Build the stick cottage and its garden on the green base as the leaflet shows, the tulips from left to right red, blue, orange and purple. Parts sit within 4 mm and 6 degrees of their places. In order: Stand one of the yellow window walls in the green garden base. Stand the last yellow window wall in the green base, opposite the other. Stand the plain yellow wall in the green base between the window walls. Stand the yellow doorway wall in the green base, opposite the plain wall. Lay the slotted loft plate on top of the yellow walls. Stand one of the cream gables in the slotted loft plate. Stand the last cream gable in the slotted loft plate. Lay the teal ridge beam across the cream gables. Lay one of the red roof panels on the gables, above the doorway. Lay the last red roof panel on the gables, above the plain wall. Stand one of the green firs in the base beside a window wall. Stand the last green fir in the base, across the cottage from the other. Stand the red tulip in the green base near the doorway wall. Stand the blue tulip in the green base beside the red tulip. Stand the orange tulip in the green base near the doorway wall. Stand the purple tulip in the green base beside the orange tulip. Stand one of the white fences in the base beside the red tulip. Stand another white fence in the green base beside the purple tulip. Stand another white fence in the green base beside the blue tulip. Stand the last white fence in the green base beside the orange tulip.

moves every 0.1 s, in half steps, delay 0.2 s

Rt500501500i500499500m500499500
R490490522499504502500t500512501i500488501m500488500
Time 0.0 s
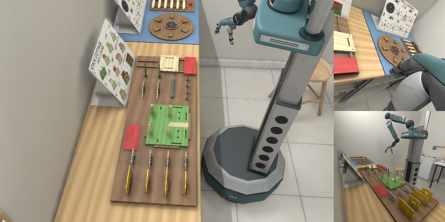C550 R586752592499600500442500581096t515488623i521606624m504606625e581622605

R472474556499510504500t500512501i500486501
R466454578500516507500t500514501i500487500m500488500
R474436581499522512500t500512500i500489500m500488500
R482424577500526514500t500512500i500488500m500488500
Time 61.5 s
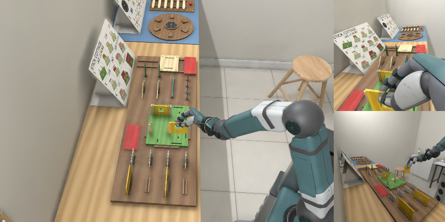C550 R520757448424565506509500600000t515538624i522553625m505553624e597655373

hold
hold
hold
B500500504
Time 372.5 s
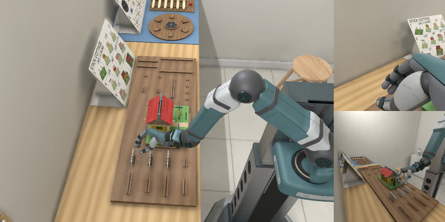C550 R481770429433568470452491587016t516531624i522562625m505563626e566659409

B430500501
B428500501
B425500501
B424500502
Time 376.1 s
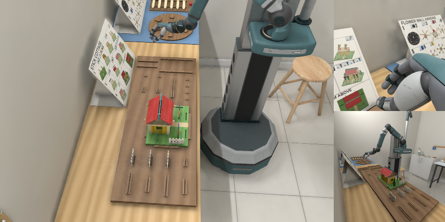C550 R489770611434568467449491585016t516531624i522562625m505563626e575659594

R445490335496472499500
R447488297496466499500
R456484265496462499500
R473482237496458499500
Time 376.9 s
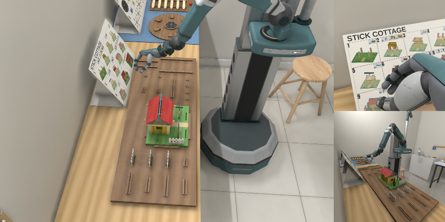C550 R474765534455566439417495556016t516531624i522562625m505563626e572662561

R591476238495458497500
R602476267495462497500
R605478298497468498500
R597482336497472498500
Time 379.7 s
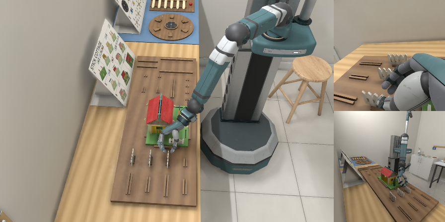C550 R511795438496563422400500506016t516531624i522562625m505563626e581695516

hold
hold
Rt500504500i500497500m499494499
hold
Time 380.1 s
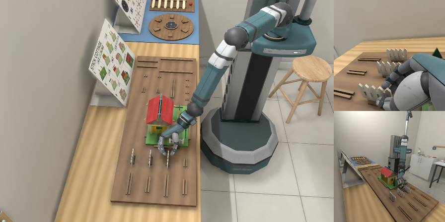C550 R511798438496562422400500506016t516531624i522562625m505563626e581698516

Rt499504500i500496500m500495500
Rt499504500i500496500m500496500
Rt500504500i500496500m500496500
Rt500504500i500496500m500495500
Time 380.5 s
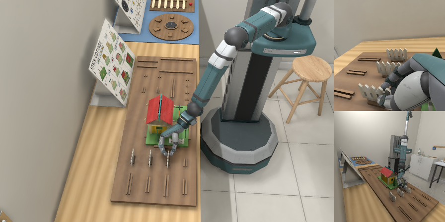C550 R511798438496562422400500506008t515535624i522559625m504557625e581698516

Rt500504500i500496500m501500500
Rt500499500i500496500m500501500
Rt500503499i499499500m500498499
Rt501508497i499497498m500496498
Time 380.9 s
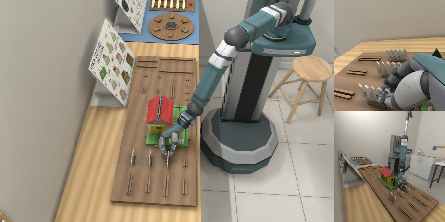C550 R511798438496562422400500506002t515538625i522554626m504555626e581698516

Rt501513496i499495497m500495498
Ri499494497m500495498
R500496500
R500484500
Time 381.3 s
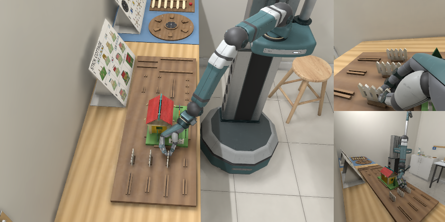C550 R511799438496562422400500506000t515539624i521554625m504554625e581698516

R500464500i500493498
R500434500
R500408500
R500394500
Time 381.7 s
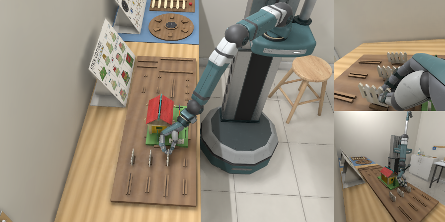C550 R511794438496562422400500506000t515539624i521554625m504553625e581695516

R502390501
R502392511
R504402527500502500500
R507436561500506500500
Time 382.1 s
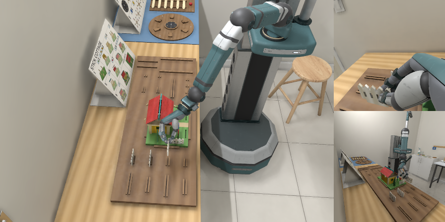C550 R511772438495562422400500506000t515539624i521554625m504553625e584678519

R510472592500510500500
R511494609500512500500
R510500610501514498500
R510502610501514498500
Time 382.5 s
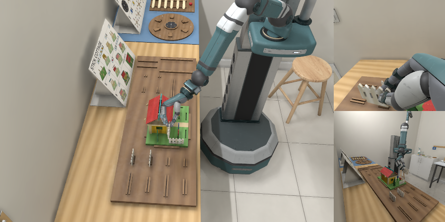C550 R512760453491562422401500511000t515539624i521554625m504553625e588662526

R511502612500514500500
R510502613500516500500
R508502612500516500500
R508502612500516500500
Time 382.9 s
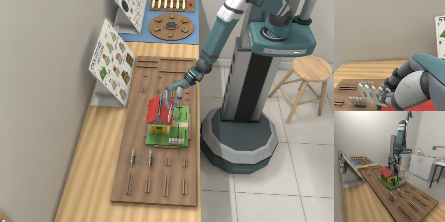C550 R514760473484562423402500520000t515539624i521554625m504553625e588654535

R510502613500518500500
R510502613500518500500
R510502613500520500500
R507502614501520498500
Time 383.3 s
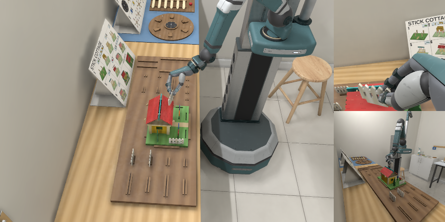C550 R516760499474562426406500533000t515539624i521554625m504553625e587649544

R507502614501522498500
R509502615500522500500
R510502613500522500500t500511496
R510500613500524500500
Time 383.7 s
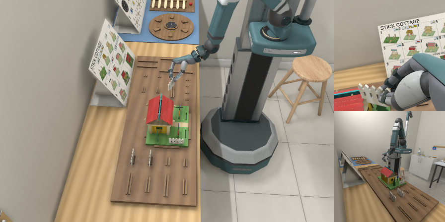C550 R518760523464562431412500547000t515539624i521554625m504553625e587646554

R509500615500524500500
R509502615500526500500
R509502615502526501500
R509502615502526501500
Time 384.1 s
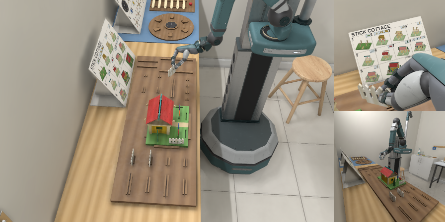C550 R520760546452562438421500561000t515539624i521554625m504553625e586644564

R509500615500526500500
R509500615500528500500
R509500615500528500500
R509502615500528500500
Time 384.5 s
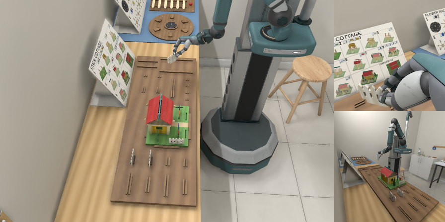C550 R521760569442562448433500575000t515539624i521554625m504553625e586643574

R509502615503528499500
R510500618503526499500
R508500609500526500500
R507500572500518500500
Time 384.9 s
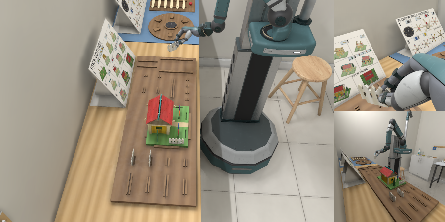C550 R523760592433562460448500586000t515539624i521554625m504553625e588643585

hold
R502500508t499510496i500493497
hold
hold
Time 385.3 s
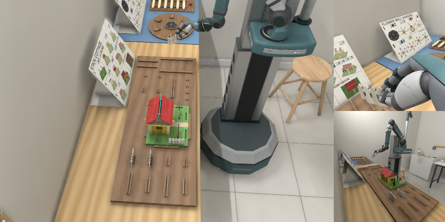C550 R524760604429562466457500590000t515539624i521554625m504553625e589643592

hold
B502500500
B506500500
B513500500
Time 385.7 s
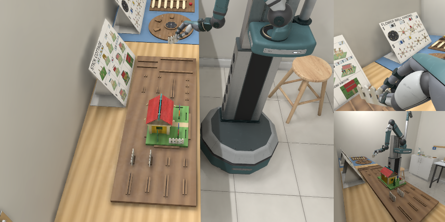C550 R524760604429562467457500590000t514539624i522553625m504553625e589643592

B521500500
B528500500
B535500500
B541500500
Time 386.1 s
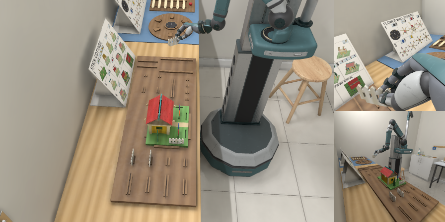C550 R524760598429562466457500590000t514539624i522553625m504553625e589643587

B547500500
B553500500
B558500500
B563500501
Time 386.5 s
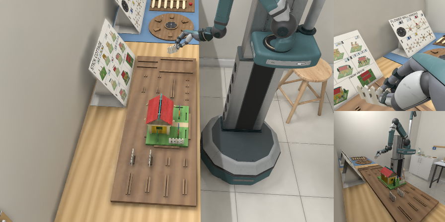C550 R523760580429562466457500590000t514539624i522553625m504553625e588643571

B567500501
B570500500
B572500500
B574500500
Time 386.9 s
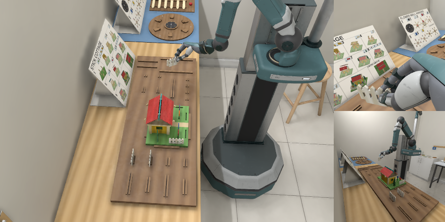C550 R522760553430562466457500590000t514539624i522553625m504553625e587643545

B576500501
B576500500
B576500500
B574500500
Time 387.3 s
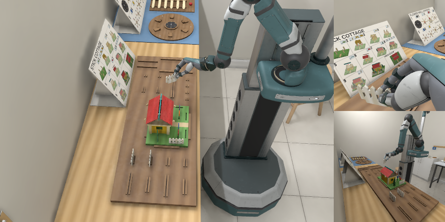C550 R521760526430562466457500590000t514539624i522553625m504553625e586643514

B573500501
B570500501
B568500500
Rt501510497 B564500500
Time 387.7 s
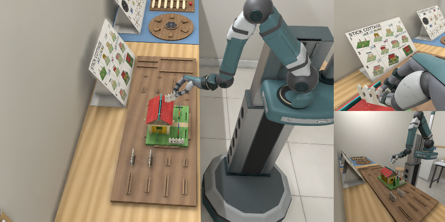C550 R520760491430562466457500590000t514539624i522553625m504553625e585643483

B560500500
B555500500
B549500500
B543500500
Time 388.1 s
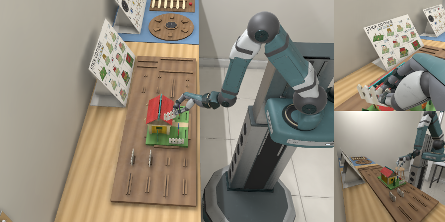C550 R519760465430563466457500590000t515539624i522553625m504553625e584643456

B536500501
B530500500
B523500500
B516500500
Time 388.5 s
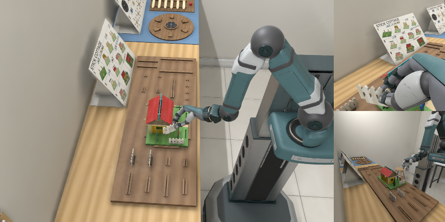C550 R518760448430563466457500590000t515539624i522553625m504553625e584643437

B509500500
hold
hold
hold
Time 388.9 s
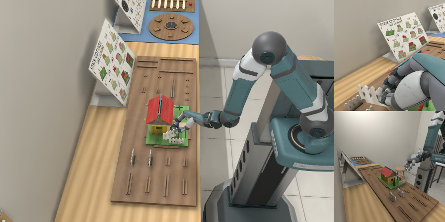C550 R518760442430563466457500590000t515539624i522553625m504553625e583643430

R500500500 B501500497
B501500487
B502500473
B503500458
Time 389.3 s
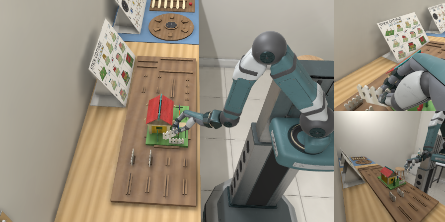C550 R518760442429562467457500590000t515539624i522553625m504553625e583643430

R501500503 B505500446
B505500435
B506500428
B506500424
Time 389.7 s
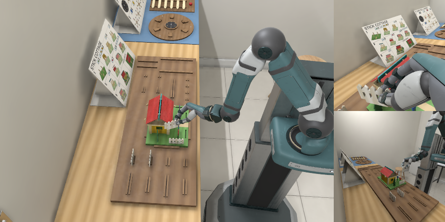C550 R521760454426563474467500594000t515539624i522553625m504553625e584643435

B506500422
B506500424
B506500428
B505500436
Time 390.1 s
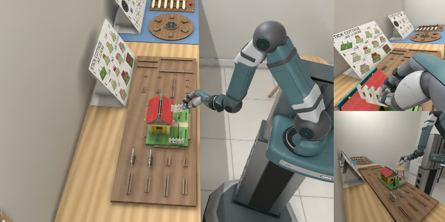C550 R530760479422563493491500600000t515539624i522553625m504553625e587643444

B504500445
B503500458
B503500472
B502500487
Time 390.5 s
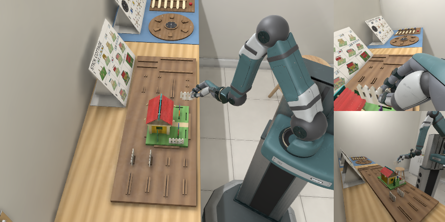C550 R541760495422563507509500600000t515539624i522553625m504553625e590643451

R499500497
hold
R500500500
hold
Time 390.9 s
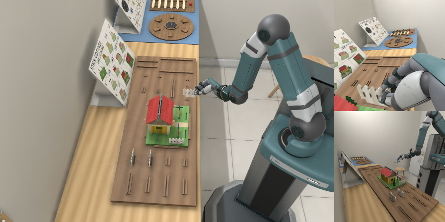C550 R543760498423563510512500599000t515539624i522553625m504553625e592643453

hold
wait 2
R498504503
R489516512
R479536524501498498500
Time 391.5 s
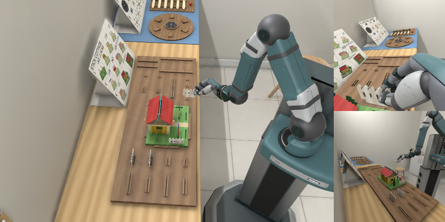C550 R543760498423562509512500599000t515539624i522553625m504553625e592643453

R468558534
R462576542503498499500
R462586542504498498500
R467588538504498498500
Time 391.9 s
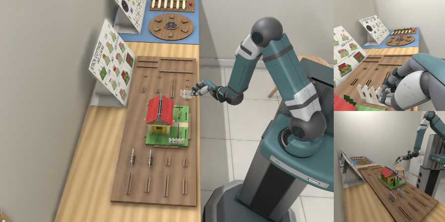C550 R540766501423563509511500599000t515539624i522553625m504553625e587650458

R475582529502498497500
R484566520
R492542512
R498518506
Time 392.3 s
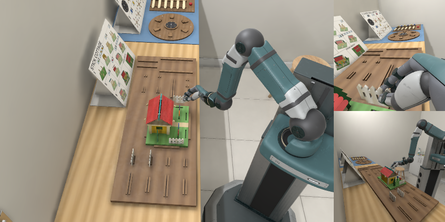C550 R532785510424564509509498600000t515539624i522553625m504553625e579668467

hold
hold
Rm501495497
R500500500
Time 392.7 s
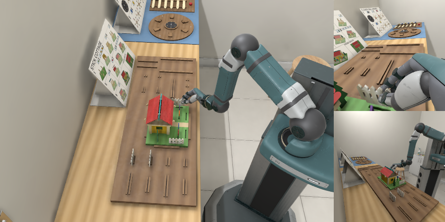C550 R530791511424564509509497600000t515539624i522553625m504553625e578673469

R500506500
R500512500501500498500
R500514500
R500514500
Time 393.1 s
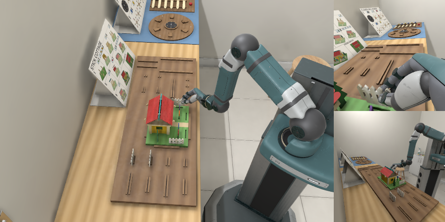C550 R531791511424564509509497600000t515539624i522553625m504553625e578673469

R500510500
hold
hold
R499500497503500499500
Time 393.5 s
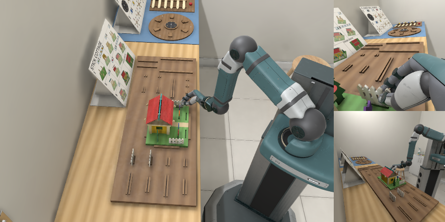C550 R531794511424565509509497600000t515539624i522553625m504553625e577676470

R499502497504498501500
R499506497
R498508499502500501500
R500508500
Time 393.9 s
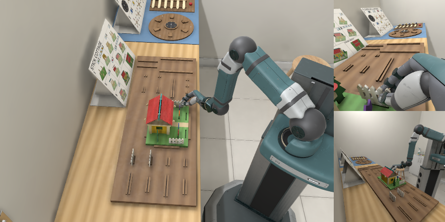C550 R531794511424564509508495600000t515539624i522553625m504553625e577677470

R500508500
hold
hold
hold
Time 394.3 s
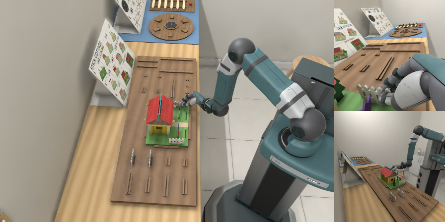C550 R530796511424564510508495600000t515539624i522553625m504553625e576679470

R500502500
R500504500498500499500
R502506501498500496500
R502506501
hold
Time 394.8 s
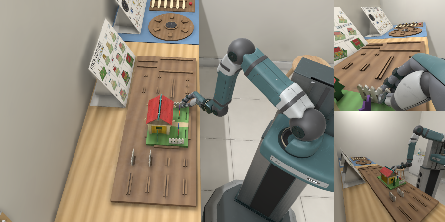C550 R530797511424565509508496600000t515539624i522553625m504553625e576679470

R500502500
hold
hold
Rt500505498i499497498m500498499
Rt499500500i500499500m500499500
